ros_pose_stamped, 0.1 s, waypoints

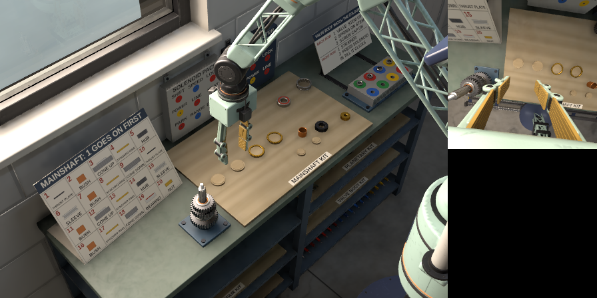R 663 290 183, 0 1 -100, 0 -100 -1, 74. Camera -238 1136 1531, 50 -45 -74, -68 -73 -2
pose: {position: {x: 0.6626, y: 0.2899, z: 0.1827}, orientation: {x: -1.000, y: 0.000, z: 0.001, w: 0.006}}
gripper: {position: 0.0740}

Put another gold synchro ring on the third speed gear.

pose: {position: {x: 0.6830, y: 0.2212, z: 0.1431}, orientation: {x: -1.000, y: 0.002, z: 0.000, w: 0.000}}
